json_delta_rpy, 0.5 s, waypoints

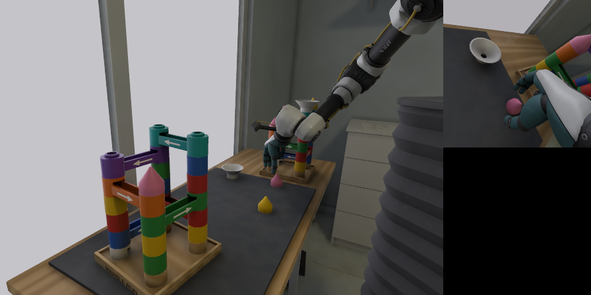R 158 -537 91, 0 0 -100, -26 -97 0, 56, tips 15 11 124, 24 82 126, 7 82 125, -10 40 66, -21 39 60. Base. Camera 651 230 410, -35 -90 -27, -93 36 2

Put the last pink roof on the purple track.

{"arm": {"position": {"x": 0.9, "y": 0.2, "z": 0.2}, "thumb": {"thumb_x": 0.1, "thumb_y": -0.2, "thumb_z": 0.0}, "index": {"index_x": 0.0, "index_y": 0.7, "index_z": -0.1}, "middle": {"middle_x": 0.0, "middle_y": 0.6, "middle_z": -0.1}, "ring": {"ring_x": -0.1, "ring_y": 0.0, "ring_z": -0.7}, "little": {"little_x": -0.5, "little_y": -0.1, "little_z": -0.5}}, "base": {"forward": 1.3, "left": -0.5, "turn_left": -4.5}}
